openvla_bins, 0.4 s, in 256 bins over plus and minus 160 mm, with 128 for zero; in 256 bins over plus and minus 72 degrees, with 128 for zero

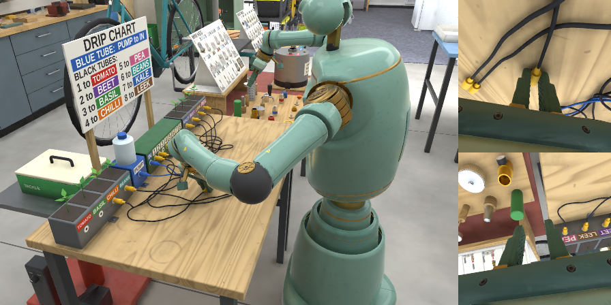R 96 -309 1637, -39 74 55, -30 47 -83, 30. L -70 111 1184, 26 62 74, -81 -28 51, 13. Base. Camera 692, -2 -87 -49

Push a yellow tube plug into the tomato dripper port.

128 128 128 128 128 128 69 127 110 116 128 127 128 0 128 128 128
